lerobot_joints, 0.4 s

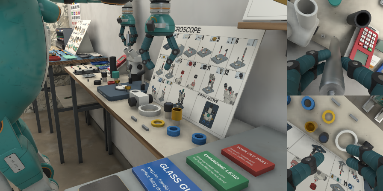R joints 54 70 -41 109 -98 97 98, 420 -306 174, -1 -1 -100, -64 77 0, 34, tips 0 -26 145, 12 25 147, -12 25 147. L joints 85 49 -70 62 -91 89 147, 584 257 187, 0 0 -100, -45 90 1, 14, tips 0 16 145, 12 -14 146, -12 -17 146. Torso joints 487. Base. Camera 34 -898 305, 46 83 -31, 87 -49 0
{"right_j1.pos": 54.4, "right_j2.pos": 69.5, "right_j3.pos": -41.3, "right_j4.pos": 109.3, "right_j5.pos": -97.6, "right_j6.pos": 97.3, "right_j7.pos": 97.7, "right_grip.pos": 27, "right_thumb_x.pos": 0.0, "right_thumb_y.pos": -25.9, "right_thumb_z.pos": 145.4, "right_index_x.pos": 11.5, "right_index_y.pos": 25.1, "right_index_z.pos": 146.6, "right_middle_x.pos": -11.5, "right_middle_y.pos": 25.0, "right_middle_z.pos": 146.7, "left_j1.pos": 84.7, "left_j2.pos": 49.0, "left_j3.pos": -69.9, "left_j4.pos": 62.3, "left_j5.pos": -90.9, "left_j6.pos": 88.9, "left_j7.pos": 147.0, "left_grip.pos": 11, "left_thumb_x.pos": 0.0, "left_thumb_y.pos": 15.9, "left_thumb_z.pos": 145.1, "left_index_x.pos": 11.5, "left_index_y.pos": -14.5, "left_index_z.pos": 146.2, "left_middle_x.pos": -11.5, "left_middle_y.pos": -16.9, "left_middle_z.pos": 146.4, "t1.pos": 486.6, "forward.pos": 0.0, "left.pos": 0.0, "turn_left.pos": 0.0}

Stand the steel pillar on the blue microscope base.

{"right_j1.pos": 54.3, "right_j2.pos": 69.5, "right_j3.pos": -41.3, "right_j4.pos": 109.4, "right_j5.pos": -97.7, "right_j6.pos": 97.3, "right_j7.pos": 97.7, "right_grip.pos": 27, "right_thumb_x.pos": 0.0, "right_thumb_y.pos": -26.3, "right_thumb_z.pos": 144.9, "right_index_x.pos": 11.5, "right_index_y.pos": 25.3, "right_index_z.pos": 146.7, "right_middle_x.pos": -11.5, "right_middle_y.pos": 25.5, "right_middle_z.pos": 146.8, "left_j1.pos": 84.3, "left_j2.pos": 53.7, "left_j3.pos": -68.9, "left_j4.pos": 75.9, "left_j5.pos": -89.9, "left_j6.pos": 90.2, "left_j7.pos": 153.7, "left_grip.pos": 0, "left_thumb_x.pos": 0.0, "left_thumb_y.pos": -4.7, "left_thumb_z.pos": 135.3, "left_index_x.pos": 11.5, "left_index_y.pos": 1.3, "left_index_z.pos": 139.4, "left_middle_x.pos": -11.5, "left_middle_y.pos": 0.0, "left_middle_z.pos": 139.5, "t1.pos": 486.8, "forward.pos": 0.0, "left.pos": 0.0, "turn_left.pos": 0.0}
